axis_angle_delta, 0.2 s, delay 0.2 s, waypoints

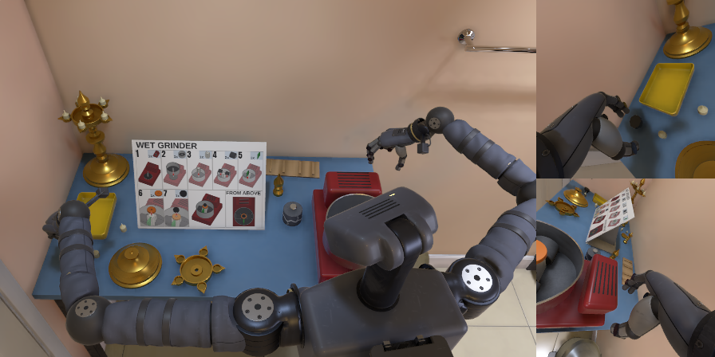R 570 -249 232, -1 1 -100, 56 83 0, 66, tips 15 6 124, 24 87 126, 7 88 125, -10 40 66, -21 39 59. L 516 681 132, 0 -1 -100, -70 -71 0, 55, tips 15 -12 124, 24 -82 125, 6 -82 125, -10 -40 66, -22 -39 59. Base. Camera -335 303 1254, 65 -14 -75, -18 -98 3

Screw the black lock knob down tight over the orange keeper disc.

right position: 0.0 0.0 -0.1; gripper: 6.6; thumb: 0.0 0.0 0.0; index: 0.0 0.0 0.0; middle: 0.0 0.0 0.0; ring: 0.0 0.0 0.0; little: 0.1 0.0 -0.1
left position: 1.2 4.5 -5.6; rotation: 0.03 0.00 1.00 7.7; gripper: 5.4; index: 0.0 0.0 -0.1; middle: 0.0 0.1 0.0; ring: 0.0 0.0 0.0; little: 0.1 0.0 -0.1
base: 0.0 0.0 0.0
